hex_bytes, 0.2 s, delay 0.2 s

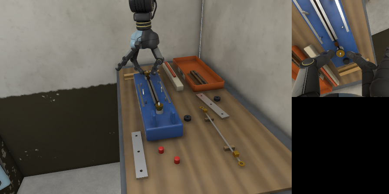R -20 346 826, 0 100 0, -94 0 33, 34, tips 0 -30 176, 30 124 157, 0 27 178, -30 124 157. Camera 455, -4 50 86, 100 7 0

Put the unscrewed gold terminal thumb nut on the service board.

7FE80180B800800800C73800800800800800800800800800800800800
